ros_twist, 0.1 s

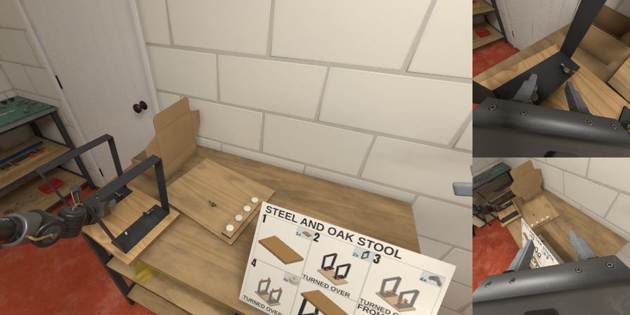R 483 -317 471, 58 58 -57, 71 -70 0, 70. L 630 622 57, 80 24 -55, 29 -96 1, 56. Base. Camera 137 16 728, 78 14 -60, 18 -98 0

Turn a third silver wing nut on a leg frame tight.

right_twist: {linear: {x: 0.000, y: 0.000, z: 0.000}, angular: {x: 0.00, y: 0.00, z: 0.00}}
right_gripper: {position: 0.070}
left_twist: {linear: {x: -0.072, y: -0.087, z: 0.003}, angular: {x: 0.00, y: 0.00, z: 0.00}}
left_gripper: {position: 0.056}
cmd_vel: {linear: {x: 0.000, y: 0.000}, angular: {z: 0.00}}
